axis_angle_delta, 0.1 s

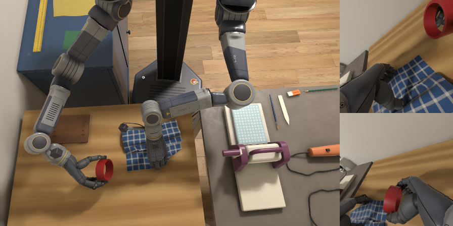R 640 -205 83, -28 81 -52, 95 14 -29, 69, tips 15 5 124, 21 89 125, 4 88 125, -13 83 122, -28 85 109. L 554 -34 17, -8 -2 -100, -97 -25 8, 75, tips 15 -8 125, 21 -100 123, 5 -96 123, -13 -86 122, -28 -88 110. Base. Camera 714 11 939, -35 1 -94, -8 100 4

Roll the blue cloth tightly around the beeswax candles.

right position: 0.0 0.0 0.0; gripper: 5.3; thumb: 0.0 1.8 -0.1; index: -0.1 -1.1 0.0; middle: 0.0 -0.7 -0.1; ring: 0.0 0.0 0.0
left position: -0.4 -0.1 -0.3; rotation: 0.69 0.73 -0.01 0.1; gripper: 4.5; thumb: 0.2 -2.3 -0.2; index: 0.0 2.1 0.3; middle: 0.0 0.9 0.2; ring: 0.0 0.2 0.0; little: 0.0 0.1 -0.1
base: 0.0 0.0 0.0
